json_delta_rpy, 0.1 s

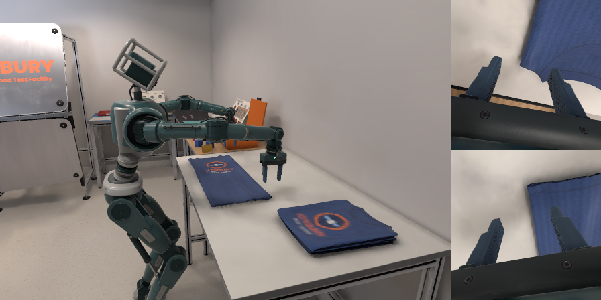R 577 -315 90, -2 0 -100, -100 -5 2, 61. L 567 295 91, -1 0 -100, -100 -5 1, 61. Base. Camera 42 -1416 581, 27 92 -28, 96 -28 -1

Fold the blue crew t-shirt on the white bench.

{"right": {"position": {"x": -1.5, "y": 4.5, "z": 3.6}, "rotation": {"roll": 0.3, "pitch": -0.1, "yaw": 1.9}}, "left": {"position": {"x": -9.4, "y": -5.4, "z": 3.4}, "rotation": {"roll": -0.2, "pitch": 0.0, "yaw": 2.0}}}
